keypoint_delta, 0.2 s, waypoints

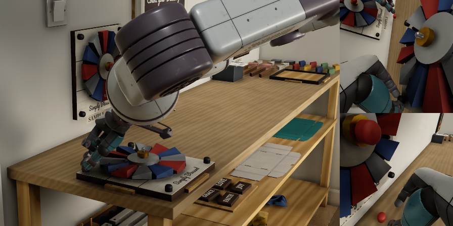R -135 489 1715, -46 88 14, 24 -3 97, 18, tips 21 31 153, 23 84 154, 9 55 93. L -197 487 1293, -58 81 -14, 28 3 -96, 0, tips 22 -44 153, 24 -74 155, 9 -54 86. Base. Camera 531, 1 27 96, 100 -2 0

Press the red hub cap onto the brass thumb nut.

R484505502498499496500499505t500500500i500500500m500500500 L500493500t500497499i501504500m500500500 B500500500
